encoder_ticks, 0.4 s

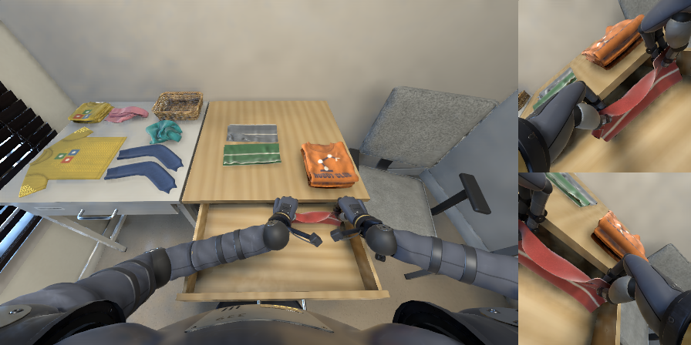R joints 18 73 -66 125 -15 -50 89, 419 -288 791, 26 -2 -97, 96 7 26, 0, tips 15 36 125, 20 50 125, 4 50 127, -12 47 122, -28 49 110. L joints 25 9 -75 104 -17 -71 66, 415 -119 787, 21 -17 -96, -92 28 -26, 0, tips 12 -37 126, 17 -51 125, 4 -51 126, -13 -47 122, -28 -49 110. Torso joints 703. Base. Head 0 52. Camera 125 0 1407, 61 0 -79, 0 -100 0
2247,2874,1293,3475,1874,1484,3062,0,15,36,125,20,50,125,4,50,127,-12,47,122,-28,49,110,2329,2154,1196,3232,1857,1241,2803,0,12,-37,126,17,-51,125,4,-51,126,-13,-47,122,-28,-49,110,703,0,0,2048,2049,2640

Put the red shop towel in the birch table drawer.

2261,2868,1260,3461,1845,1486,3089,0,17,60,116,20,38,121,5,42,122,-12,47,122,-28,49,110,2321,2156,1192,3219,1846,1255,2811,0,17,-64,115,20,-37,120,5,-42,122,-13,-47,122,-28,-49,110,701,0,0,2048,2047,2640
